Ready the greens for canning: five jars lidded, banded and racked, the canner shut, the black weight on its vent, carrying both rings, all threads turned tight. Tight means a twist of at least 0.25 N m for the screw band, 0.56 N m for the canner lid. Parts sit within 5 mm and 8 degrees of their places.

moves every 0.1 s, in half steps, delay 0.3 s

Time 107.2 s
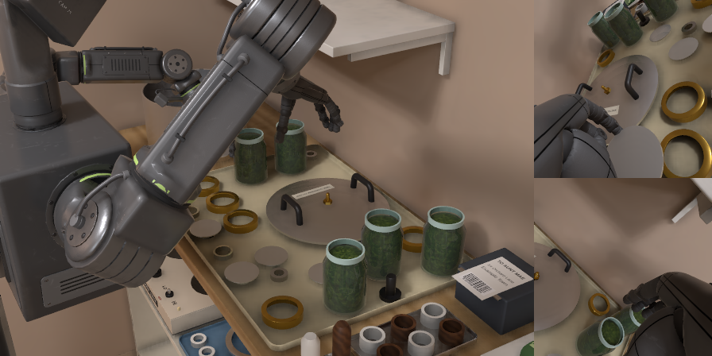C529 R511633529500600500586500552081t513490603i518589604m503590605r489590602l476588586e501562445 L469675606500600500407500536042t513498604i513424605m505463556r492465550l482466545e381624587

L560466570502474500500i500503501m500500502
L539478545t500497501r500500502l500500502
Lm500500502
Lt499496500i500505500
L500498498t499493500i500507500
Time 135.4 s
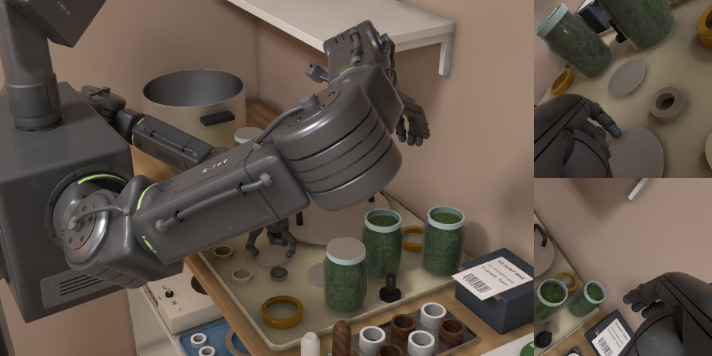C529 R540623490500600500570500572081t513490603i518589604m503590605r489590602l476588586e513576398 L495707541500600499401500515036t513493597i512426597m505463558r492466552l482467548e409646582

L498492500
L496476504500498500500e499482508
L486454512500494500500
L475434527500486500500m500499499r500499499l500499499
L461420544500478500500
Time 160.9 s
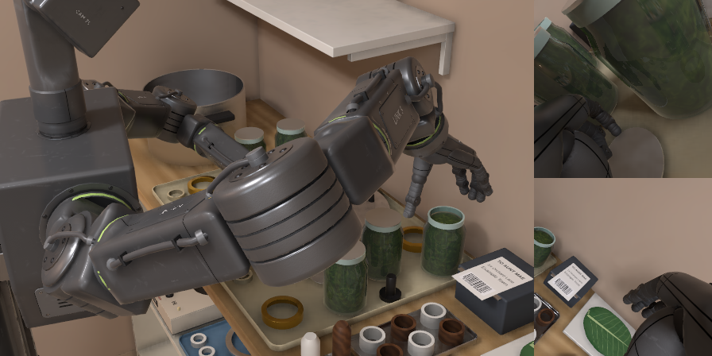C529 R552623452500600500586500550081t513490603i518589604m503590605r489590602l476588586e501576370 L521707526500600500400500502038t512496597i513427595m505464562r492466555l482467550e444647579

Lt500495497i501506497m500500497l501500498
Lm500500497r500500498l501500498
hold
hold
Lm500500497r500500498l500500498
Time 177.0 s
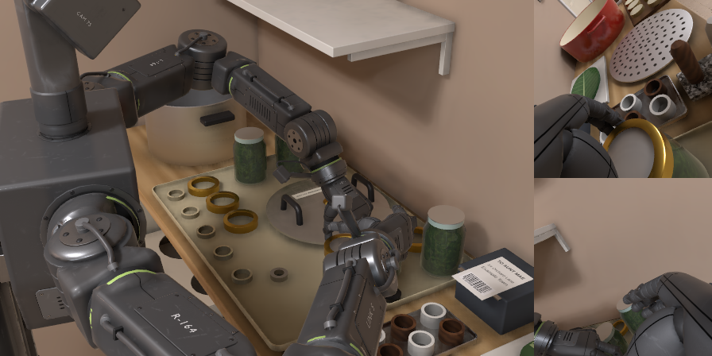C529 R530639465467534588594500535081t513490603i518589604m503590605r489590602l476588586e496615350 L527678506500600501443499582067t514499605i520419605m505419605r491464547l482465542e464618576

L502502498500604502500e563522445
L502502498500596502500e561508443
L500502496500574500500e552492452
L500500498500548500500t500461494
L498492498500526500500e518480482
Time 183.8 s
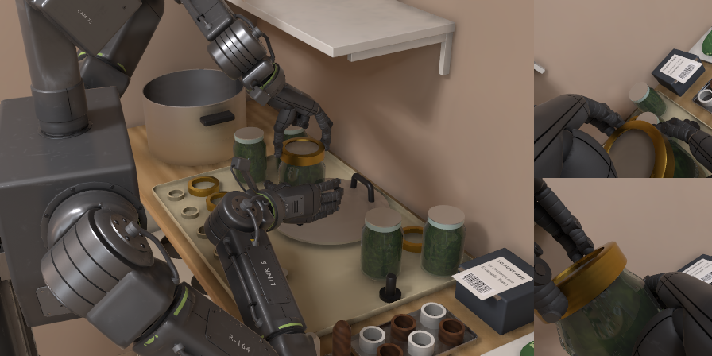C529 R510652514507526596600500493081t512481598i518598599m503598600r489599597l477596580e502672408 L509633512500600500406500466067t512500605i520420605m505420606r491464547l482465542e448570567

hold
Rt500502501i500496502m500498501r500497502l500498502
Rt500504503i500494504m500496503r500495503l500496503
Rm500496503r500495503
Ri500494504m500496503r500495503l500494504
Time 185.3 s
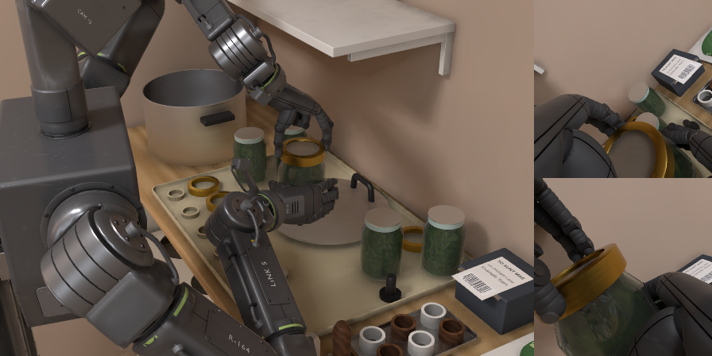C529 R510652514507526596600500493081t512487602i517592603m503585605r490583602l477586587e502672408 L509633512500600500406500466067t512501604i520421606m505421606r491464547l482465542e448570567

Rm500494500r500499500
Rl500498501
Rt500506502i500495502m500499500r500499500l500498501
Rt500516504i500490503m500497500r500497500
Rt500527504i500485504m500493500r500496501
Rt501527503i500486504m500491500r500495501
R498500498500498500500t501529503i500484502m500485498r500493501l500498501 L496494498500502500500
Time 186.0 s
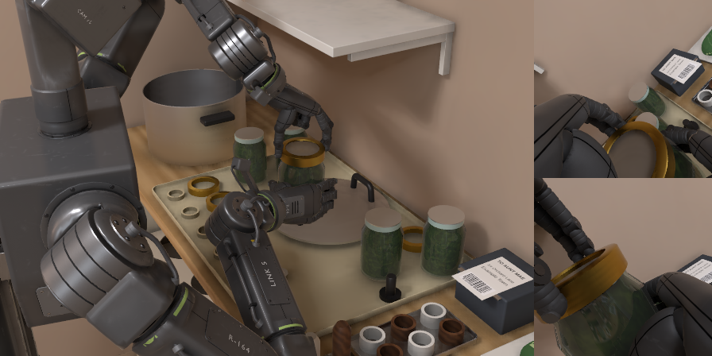C529 R510652514507526596600500493081t512488603i517590604m503578605r489579602l477581590e502672408 L509633512500600500406500466067t512501604i520421606m505421606r491464547l482465542e449570567

R498500498500484500500t501528503i500483503l500495502 L496494498500516500500
R498500498500466500500i500482503m500486498r500495500 L498494498500534500500
R500500498500446500500i500484503m500488499e545442429 L500494498500552498500
R500500498500432500500 L500496498500564498500
R500500498500424500500 L500494498500572498500e465548544
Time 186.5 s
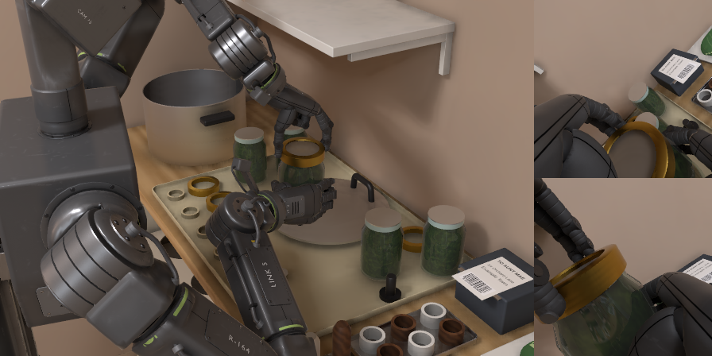C529 R510652514503526596600499497078t513491603i517587605m504576605r489577603l476577591e503670405 L509633512499600500405500469068t513501604i520420606m505421606r491464547l482465542e447572568

R498498496500420502500 L500494498498576498500
R498496496500420502500 L500492498498578498500
R498494496500420502500 L500490498498578496500
R502494498502422502500e572266541 L502490498498578496500e487540525
R506492497502424500500 L502490498498578496500e494536519
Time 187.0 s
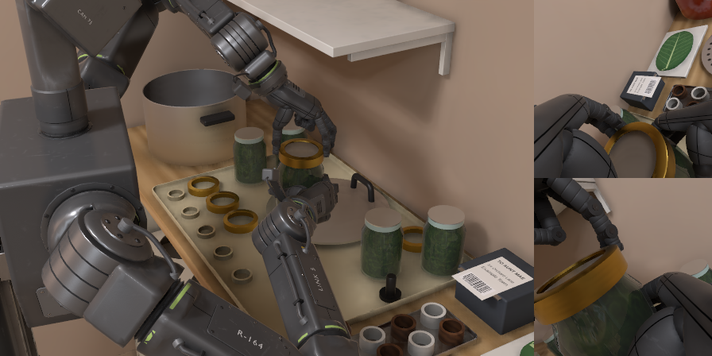C529 R508653514457527586590499545079t513490603i517587605m504577606r489578602l477576592e515650392 L509634512498600501401498514067t513501604i519421606m505422606r491464547l482465542e441581577

R508494497500424500500 L502492498496578496500i498520499m500516497e505534513
R505496495498422498500 L500494498496576496500e513536510
R501498494496420498500t500532503i500485502r501495500l501498501 L500494498496576498500
R498498496496420498500e492472620 L498496498498576498500
R496498496496426498500e492514604 L498496496498570500500t500461494i499524500m501519497
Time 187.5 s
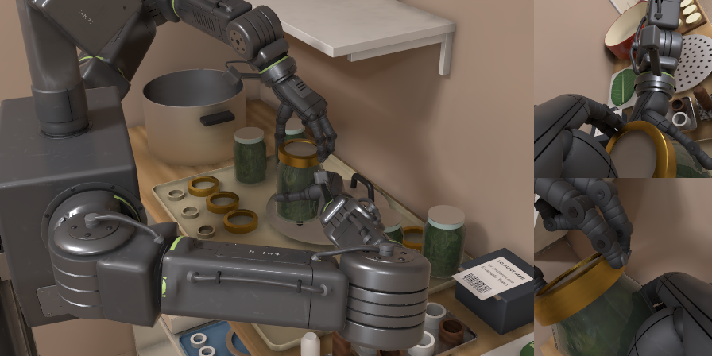C529 R508652513418524552554498584079t513490603i517586605m503576606r489577602l476576592e525611405 L510634512499600501423499563068t515501604i519421606m505421606r491464547l482465542e440589581

R496500496498436498500e492540586 L498496496500560500500
R496500496498456500500 L498496496500542500500
R497500494
Lt498462494m500521497
hold
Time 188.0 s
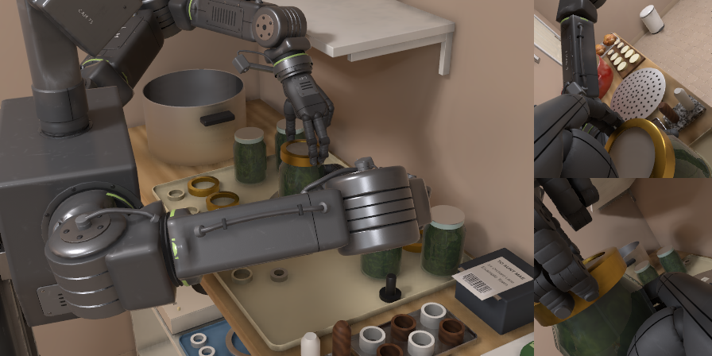C529 R508652512404526506506499600078t513492603i517587605m504577606r490577602l477575592e524611425 L510634512501600499460501592067t515499605i520419605m505420606r491464547l482465542e446594581

hold
hold
Rt499515503i500493502m500494499r500497500l500499500
Rt499500500i500501500m500499500r500499500l500499500
Rt500499499m500501500r500501500l500501500
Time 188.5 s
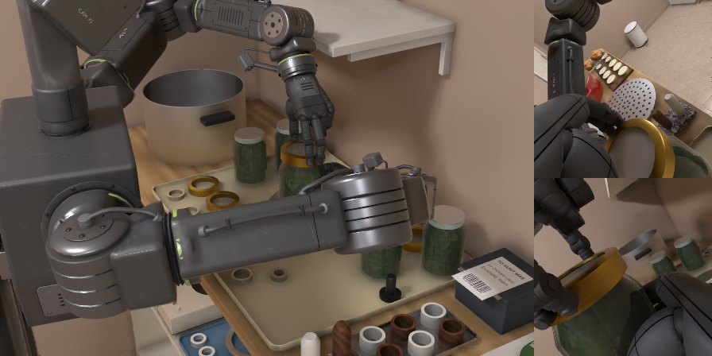C529 R508652512403526499499500600078t513492603i517587605m504577606r490577602l477575592e524612427 L510634512501600498466502594067t514499605i520419605m505420605r491464547l482465542e446594581

Rt500499499i500501500m500501500r500501500l501500500
Rt500499499i500501500m500502500r500502500
Rt500497499i500502499m500502500r500502500l500502499
Rt498492496i500506496m500511499r500508500l500507497
Rt500493497i500508495m499519495r500515497l499514492
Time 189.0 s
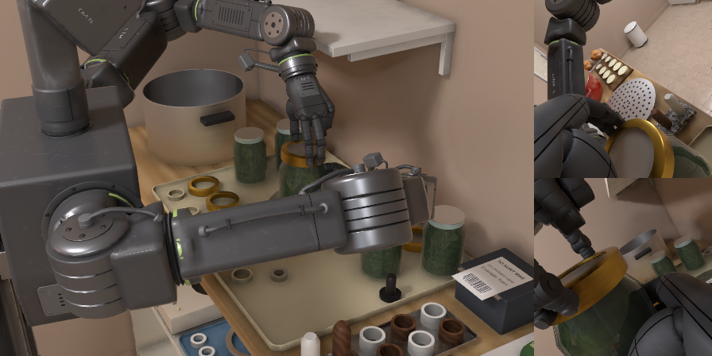C529 R508652512403526499499500600081t513490602i517590604m504580606r490580602l477577591e524612427 L510634512501600498466502594067t513499605i520419605m505419605r491464547l482465542e446594581

Rt500496498i500509494m500514496l499514492
Rt501500500i500507494m500506497
R498498496502502500500 L496494496502498500500
R502498496502506500500i500500498l500503498 L496494496502494500500
R506498497502518500500i500497502 L496494496502484500500
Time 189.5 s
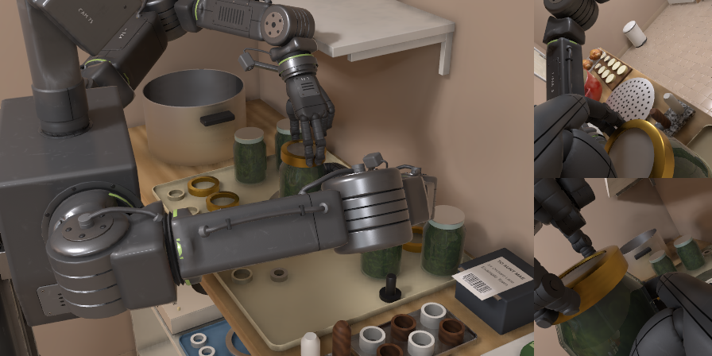C529 R508652511403526499499500600081t512483599i517599600m504597602r490595599l477591584e524612427 L510634512501600499466501594067t512499604i520419605m505420606r491464547l482465542e446594581

R507498495500534500500i500496503 L496494498500468500500
R503498492500552500500i500496503 L496494498500452500500
R499498490500564500500 L495494495500438500500e472478501
R495498489500572500500 L495494495500430500500t504461494m500520497
R493498489500576500500 L495492495500428500500
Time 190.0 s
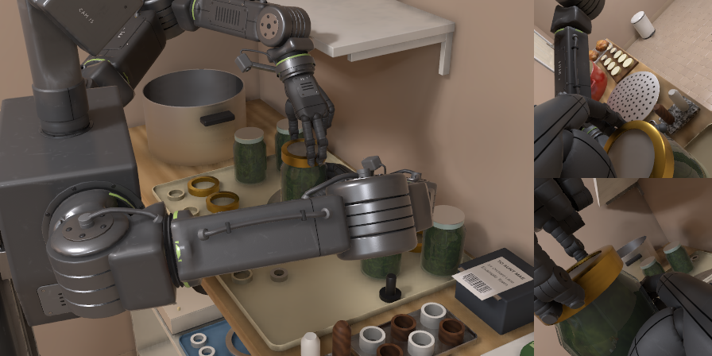C529 R509652512404526514514499599081t513484600i517596600m504596602r490596599l477594582e525611419 L510634513500600500453500588067t511500604i520420606m505420605r491464547l482465542e444593581

R493498489500578500500 L496494496500426500500e483462490
R493498491500578500500 L496494498500426500500
R491500491498576500500 L496494496500426500500
R491502489496576500500e447690441 L496494496500426498500
R493502489496578500500e435686474 L496494496500426498500
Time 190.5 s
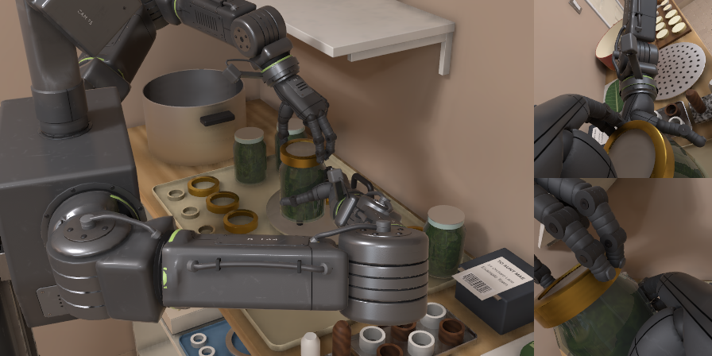C529 R509651513424525560562499579081t513484600i517595601m504596602r490596599l477594582e525620397 L510634512500600500417500555067t512500604i520420606m505420605r491464547l482465542e439587580

R497500492500580500500e431668508 L496494498500426498500
R499498494502580500500e433644536 L496494498500426500500t504461494
R498496498504580500500 L496494498500426500500
R496496498504576500500e444600578 L498494496500430500500
R494494499504568500500 L498494496500436498500
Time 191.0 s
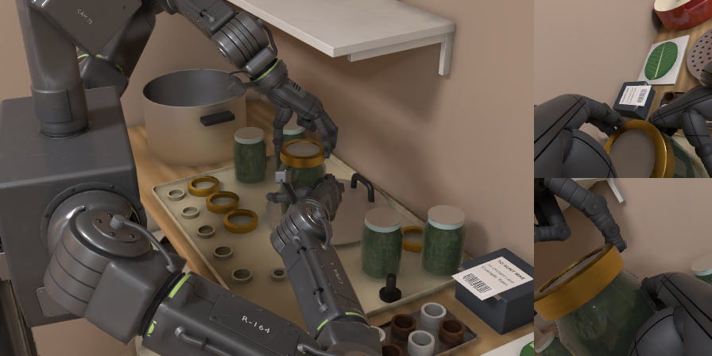C529 R509652512465528589593500537081t513484600i517595601m504596602r490596599l477594582e513654392 L509634512500600501400500507067t512500604i520420606m505420605r491464547l482465542e442578575

R494496503502552500500e451568577 L498494496500452498500e527464461
R493496511502532500500 L498494498500470498500
R494498513e469534541
L496494498500496500500
hold
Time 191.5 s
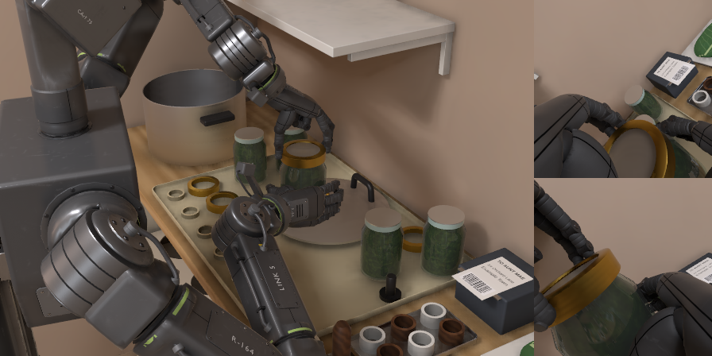C529 R510652512505527596600500495081t513484600i517595601m504596602r490596599l477594582e503671406 L509634512500600500406500467067t514500604i520420606m505420605r491464547l482465542e448570567

hold
hold
hold
hold
hold
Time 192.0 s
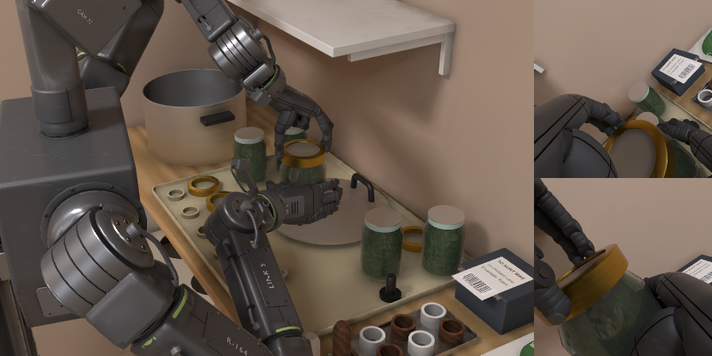C529 R510652514507526596600500493081t513484600i517595601m504596602r490596599l477594582e501673408 L509634512500600500406500465067t514500604i520420606m505420605r491464547l482465542e448569566

R496498500
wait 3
Rt500502502i500497502m500497502r500497502l500493505
Rt500504503i500495503m500495503r500494503l500492506
Ri500494503
Rt500507503i500499500m500495502r500494501l500496502
Rt500503501m500495501r500495501l500499501
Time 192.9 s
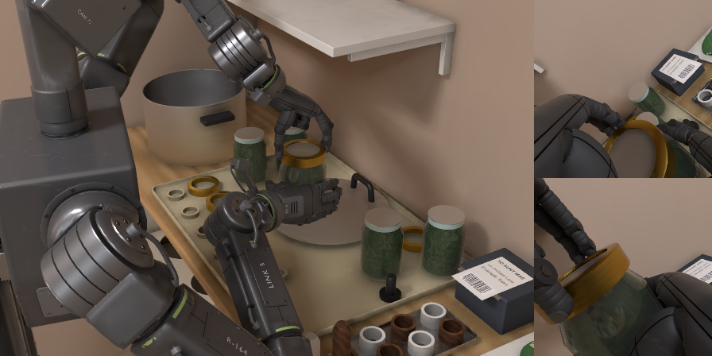C529 R510652514507526596600500493081t512484601i517594602m504595603r490595600l477591584e501673409 L509634512500600500406500465067t514500604i520420606m505420605r491464547l482465542e448569566

Rm500495500r500494500
Rm500495500r500495500l500501500
Rm500495500r500495500
Rm500494500r500495500l500497502
Rm500495500r500495500l500496502
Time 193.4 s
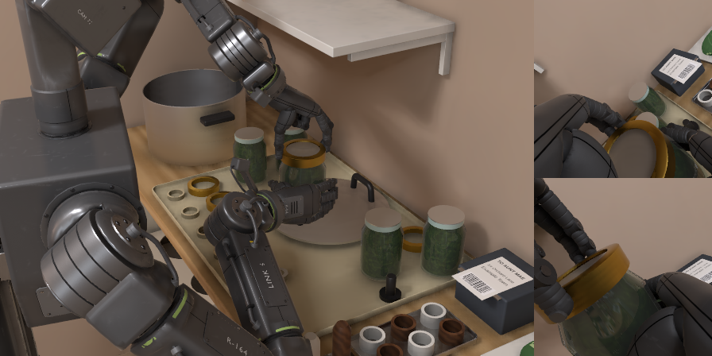C529 R509652514507526596600500493081t512489603i517593602m504586605r490584602l477585587e501673409 L509634512500600500406500465067t514500604i520420606m505420605r491464547l482465542e448569566

Rm500495500r499500500l500496502
Rt500504501m500499500l500499501
Rt500517504i500495502m500498500r500499500
Rt501528504i500490503m500495500r501497501 Lt501461494i497524500
R498498498500498500500t501534502i500486503m500491500r501495501l500499500 L496494498500502500500
R498498496500486500500t501530502m500489500r500494501l500498501 L496494498500514500500
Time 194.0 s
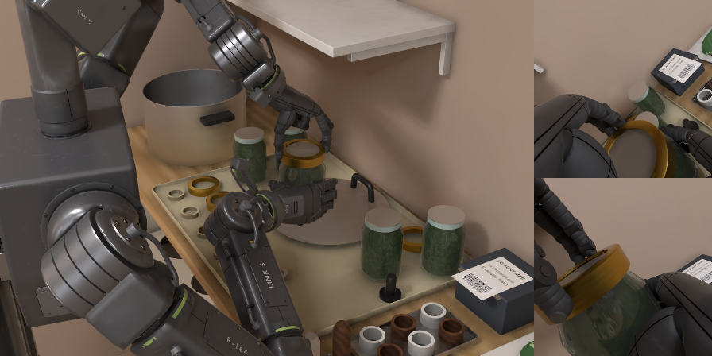C529 R510652514507526596600500493081t512489603i517593602m504581605r489582602l477582589e501673409 L509634512500600500406500465067t514500604i520420606m505420605r491464547l482465542e448569566

R500498496500468500500i500492502m500488500l500497501 L496494498500530500500
R500500498500450500500t500527501e542448433 L496496498500548500500
R500500498500438502500i500495502l500497501 L498496498500560498500
R500500496500430502500t499526501i500493502l500499501 L498496498500568498500e467544542
R500498496500426502500 L498494498500570498500
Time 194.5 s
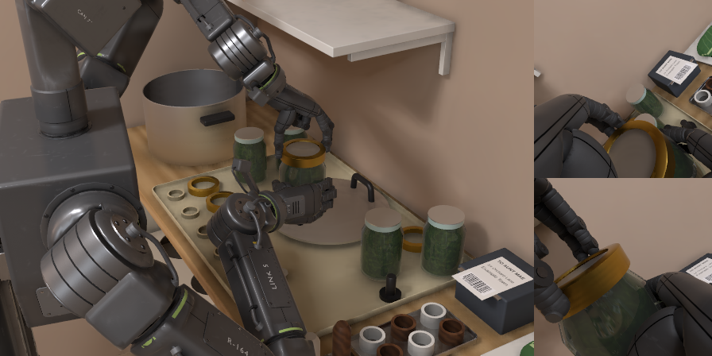C529 R509652514498526596600499503075t513496605i517586604m504581605r489582602l477581589e504670403 L509634512500600500403500474067t513500604i519420606m505420605r491464547l482465542e446572569

R501498494500424502500 L498494498500572498500
R501496494500424502500 L500492498498572498500
R500496496502426502500 L502492496498572498500
R506494497502428502500e568258554 L502490496498572498500e492536519
R510492497502430500500 L502490496498570496500i499521499m501517497e500532514
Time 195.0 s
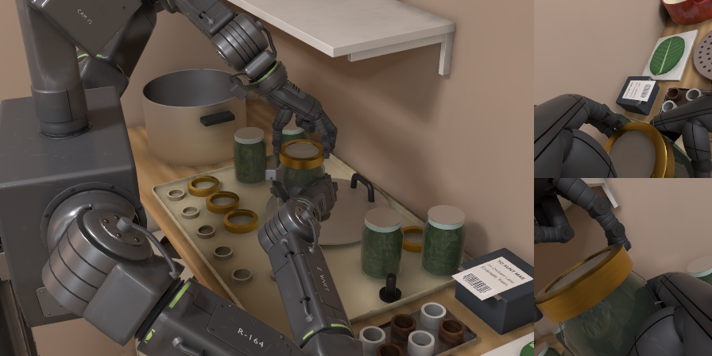C529 R507652514452527584587499550074t513497605i517587604m504581605r489582602l477581589e516648392 L509634512499600501402499521067t512501604i519421606m504421605r491464547l482465542e441581577

R511494495498428498500 L502492496498570496500e507532513
R507496495496426498500 L500494496496570498500e515532510
R501498494496426498500 L498494496498572498500
R498498496496428498500i501493502l500497501e491476608 L498496496498568498500
R496500496496432498500e493518592 L498496496500564498500
